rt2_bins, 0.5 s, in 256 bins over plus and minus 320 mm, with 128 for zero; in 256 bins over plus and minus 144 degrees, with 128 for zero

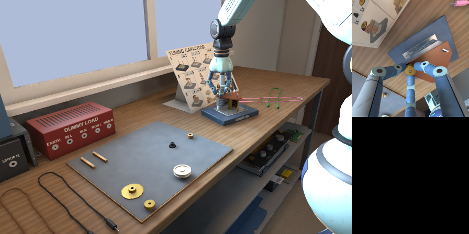R 497 -188 910, -1 0 -100, -97 -23 1, 21, tips 0 -19 146, 17 8 146, -16 11 147. Base. Camera -57 641 1234, 64 -65 -40, -72 -69 -3

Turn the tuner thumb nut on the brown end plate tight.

0 128 128 128 128 128 159 200 128 126 128 130 130 128 126 129 128 128 128 128
